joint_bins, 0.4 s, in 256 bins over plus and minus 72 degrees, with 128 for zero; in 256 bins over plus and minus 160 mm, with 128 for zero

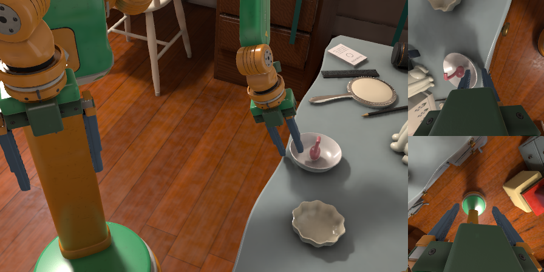R joints 121 2 -98 66 -60 97 -117, 370 2 264, 0 0 -100, 0 -100 0, 80. L joints 42 106 -86 121 43 -49 14, 237 450 29, 20 36 -91, -46 -79 -41, 26. Torso joints 730. Camera 805 17 701, -68 28 -68, 37 93 2

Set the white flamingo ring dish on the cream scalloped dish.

128 128 128 128 128 128 128 255 128 127 128 126 128 129 128 0 128
